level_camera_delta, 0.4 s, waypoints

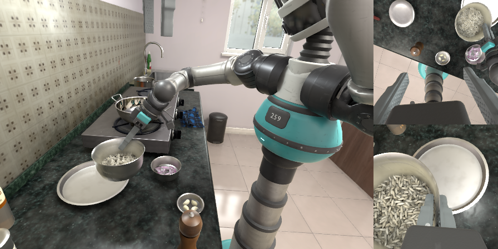R -183 364 554, -56 81 -18, 0 22 98, 6. L -51 2 376, 0 100 0, -46 0 89, 80. Camera 529, 3 44 90, 100 -8 0

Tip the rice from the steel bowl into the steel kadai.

R509482551491534495494 L500500500
